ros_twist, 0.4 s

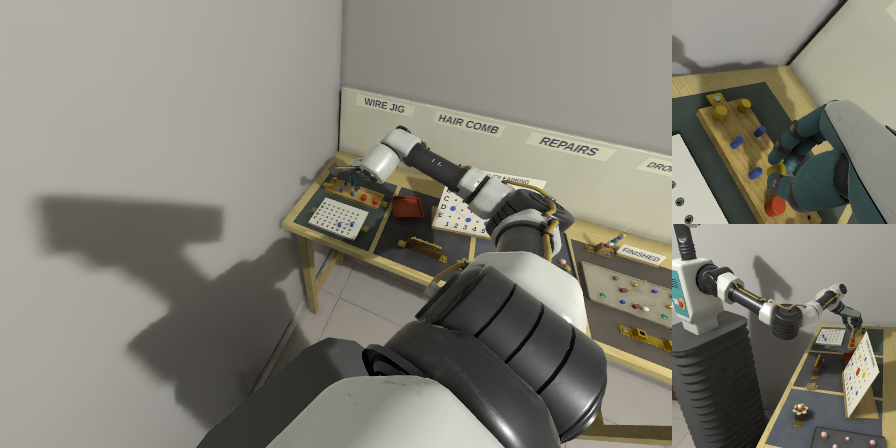R 472 -497 915, 12 -8 -99, 83 -54 14, 5, tips 15 38 124, 24 58 125, 6 58 125, -10 41 58, -21 40 53. Base. Head -40 49. Camera 70 -57 1436, 47 -42 -77, -64 -76 2

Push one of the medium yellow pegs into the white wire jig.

twist: {linear: {x: -0.109, y: 0.132, z: -0.004}, angular: {x: -0.02, y: 0.00, z: -0.09}}
gripper: {position: 0.000}
thumb: {thumb_x: 0.000, thumb_y: 0.000, thumb_z: 0.000}
index: {index_x: 0.000, index_y: 0.000, index_z: 0.000}
middle: {middle_x: 0.000, middle_y: 0.000, middle_z: 0.000}
ring: {ring_x: 0.000, ring_y: 0.002, ring_z: -0.003}
little: {little_x: -0.002, little_y: 0.004, little_z: -0.007}
cmd_vel: {linear: {x: 0.000, y: 0.000}, angular: {z: 0.000}}
head: {pan: 0.00, tilt: 0.00}
